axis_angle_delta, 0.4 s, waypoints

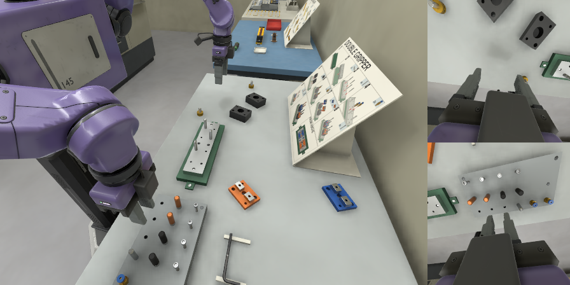R 420 -260 114, 1 1 -100, 3 -100 -1, 23. L 427 343 122, 0 0 -100, 0 -100 0, 76. Base. Camera 606 -409 471, -20 71 -68, 96 27 0

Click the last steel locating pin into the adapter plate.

right position: -0.3 -5.9 -4.3; rotation: -0.89 0.46 0.01 0.7
left position: 0.0 0.0 0.0; rotation: 0.78 -0.62 0.12 0.1
base: 0.0 0.0 0.0
